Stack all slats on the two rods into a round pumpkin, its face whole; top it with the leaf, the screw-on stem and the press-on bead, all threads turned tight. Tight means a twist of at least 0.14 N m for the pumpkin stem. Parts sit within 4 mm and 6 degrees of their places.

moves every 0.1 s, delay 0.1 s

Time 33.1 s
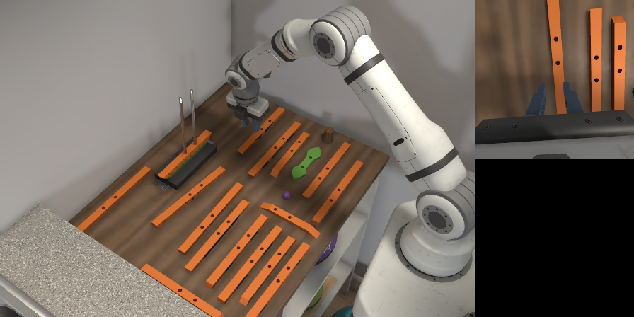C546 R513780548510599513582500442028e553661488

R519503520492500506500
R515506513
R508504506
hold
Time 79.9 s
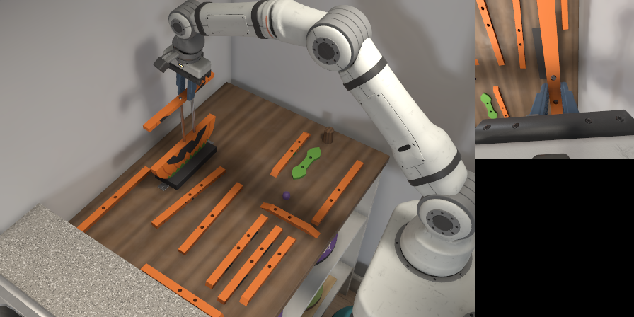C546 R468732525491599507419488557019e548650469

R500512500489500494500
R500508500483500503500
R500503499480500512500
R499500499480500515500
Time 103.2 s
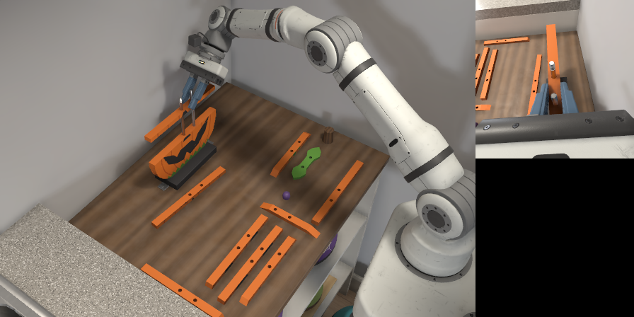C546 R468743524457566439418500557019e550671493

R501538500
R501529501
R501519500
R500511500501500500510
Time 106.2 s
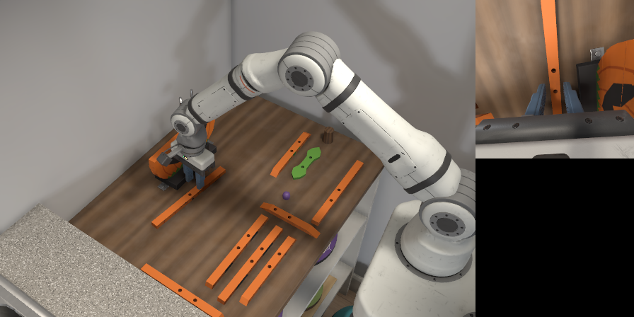C546 R473782494500600500425500566029e535661463

R500510500
R501518500
R501519500
R501515500
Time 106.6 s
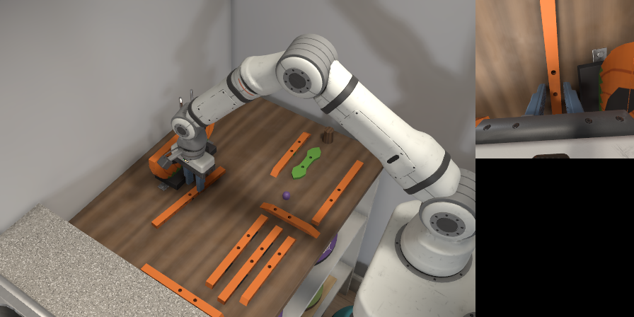C546 R473786494500600500425500566029e533663464

R500509500
R500505500500501500484
R500502500
R500501500
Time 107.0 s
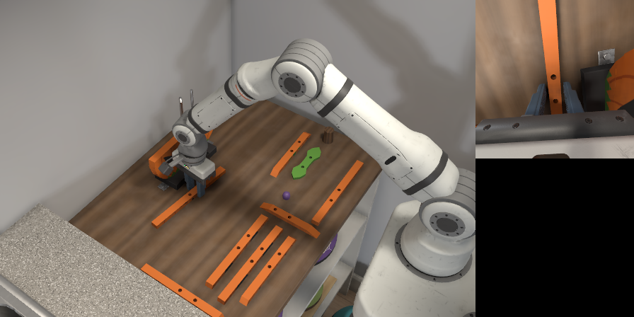C546 R473790495500600500425500566029e532666465

hold
hold
hold
R501485501
R502469502501499501490
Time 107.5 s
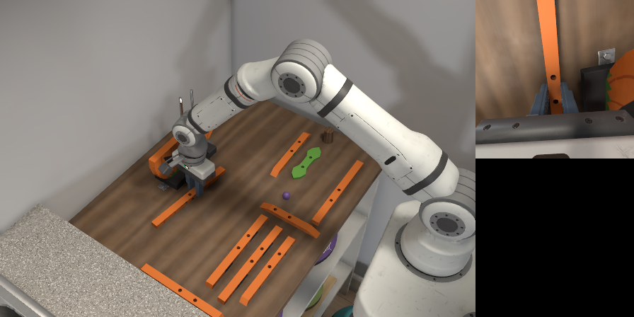C546 R473791495500600500425500566019e532666465

R503454507502497502500
R504449512502496502500
R506446517502496503500
R508446520503496503500
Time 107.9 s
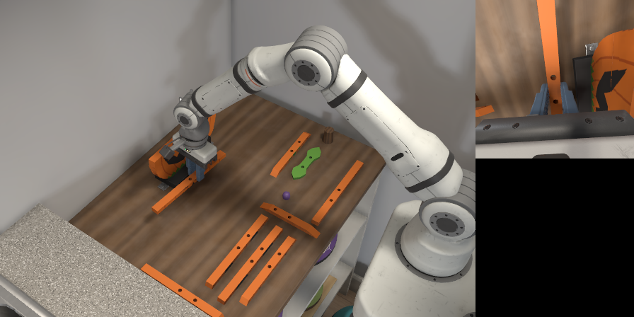C546 R474774497498600502423497564019e538656463

R510447521503496503500
R510448522502496503500
R508449524502496502500
R504449526501498501500
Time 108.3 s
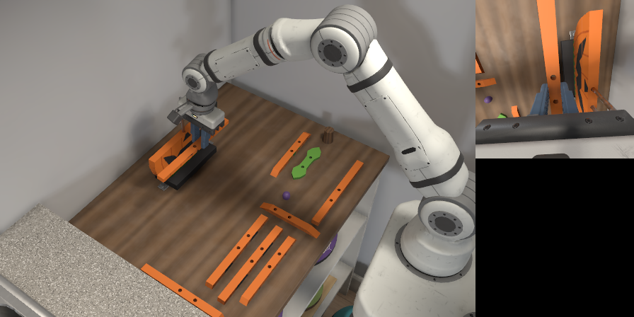C546 R478752506493600505420491559019e550644462

R496451527
R489455528500500500500
R483464525
R480474522
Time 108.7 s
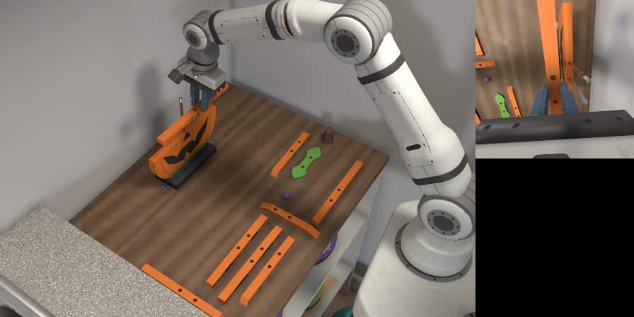C546 R477731517492599506419490557019e554642464

R481488516
R485499511
R492503505
hold
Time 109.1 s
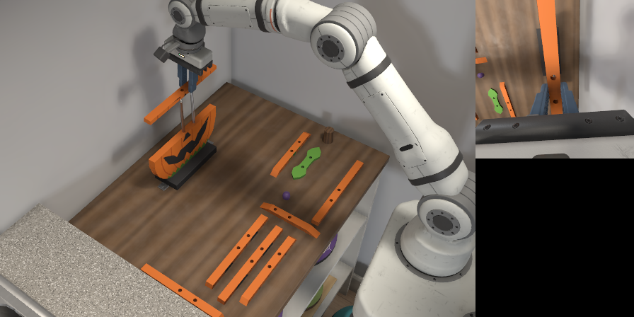C546 R469725524492600506419490557019e549649468

R500499500
hold
hold
R500505500
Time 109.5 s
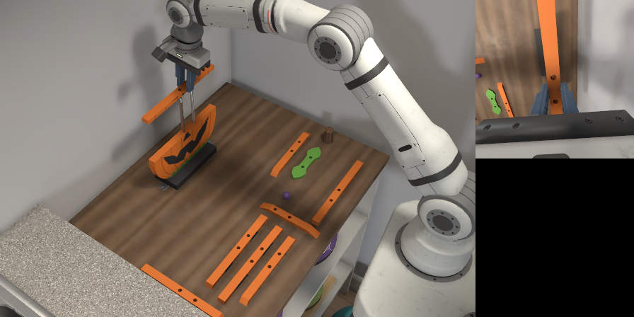C546 R468725525492599506419490557019e548649468

R501509500
R500512500
R500511500
R501509499
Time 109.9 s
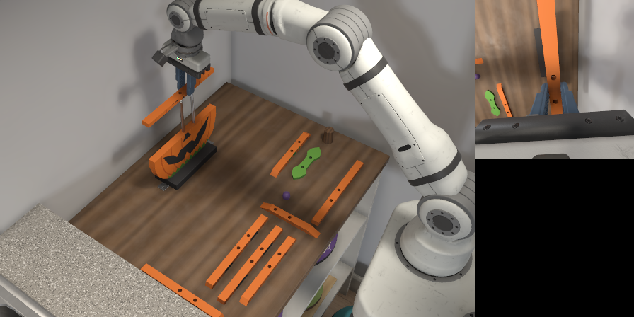C546 R468729525492599506419490557019e548650469

R502507499
R501505499
R502506499499500499500
R501509499497500495500
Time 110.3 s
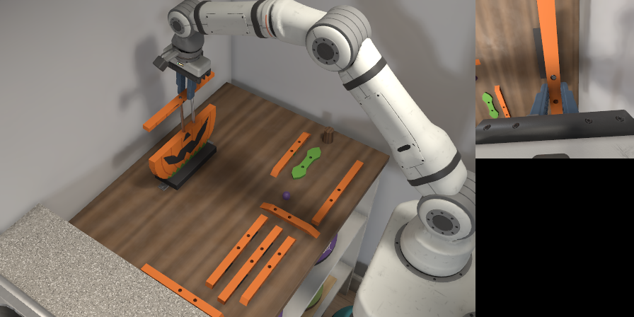C546 R468732525491599506419489557019e547650469

R500512500493500492500
R500513500487499497500
R500506500483499507500
R500500499481500514500
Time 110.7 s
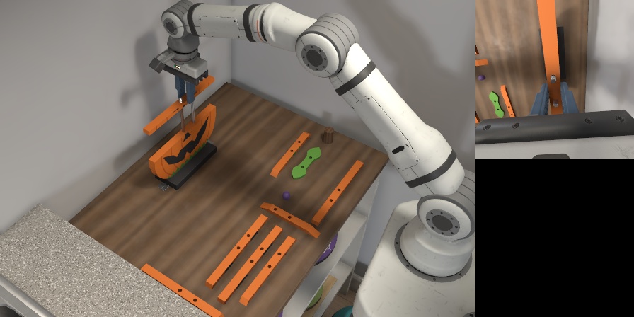C546 R468736525497600496418500558019e544657473

R500499499481500514500
R500498499480500514500
R500498499480500514500
R500498499481500514500
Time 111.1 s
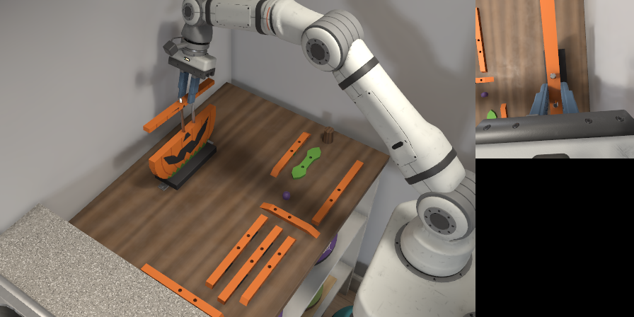C546 R468736525479593470418500557019e548660481

R500498499481500514500
R500497499480500514500
R500498500482500513500
R500501500492501506500
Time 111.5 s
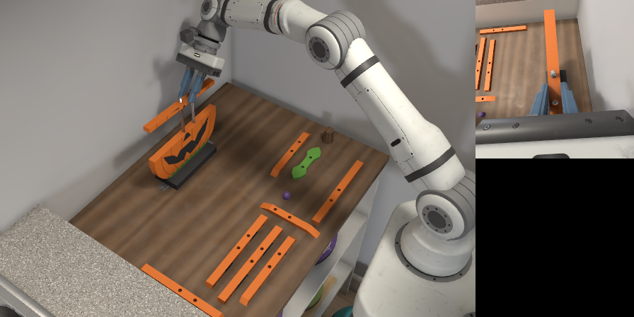C546 R468735524462575446418500557019e550666490

R500506500502501499500
R500516500505500496500
R500524500
R501532500
